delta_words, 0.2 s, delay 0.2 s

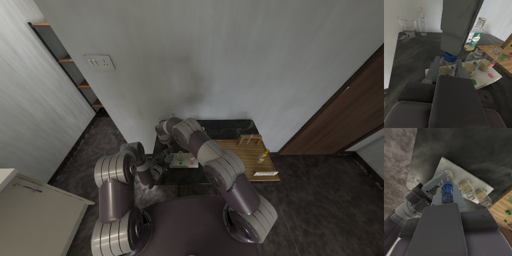R -156 738 447, -1 100 1, 76 0 65, 26. L -158 800 449, 41 19 89, 91 0 -42, 39. Base. Head -6 49. Camera 892, 0 75 66, 100 0 0

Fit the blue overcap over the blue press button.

R down 9 near 1 tipaway 0 close 26 L right 0 tipaway 0 close 38 B500500500
